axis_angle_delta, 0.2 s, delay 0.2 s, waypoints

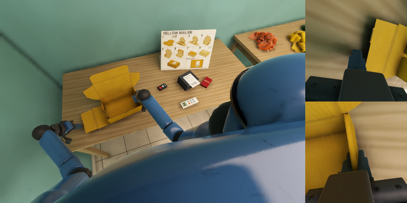R 555 -121 37, 52 7 -85, 5 -100 -6, 13. L 520 311 25, 28 -40 -87, 4 -90 42, 0. Base. Camera 87 -27 831, 43 -20 -88, -42 -91 0

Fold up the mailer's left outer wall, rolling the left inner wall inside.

right position: 0.1 -0.2 -0.5; rotation: 1.00 0.08 0.00 4.0; gripper: 0.7
left position: 0.2 -1.8 -0.6; rotation: 0.87 -0.46 0.16 0.4
base: 0.0 0.0 0.0
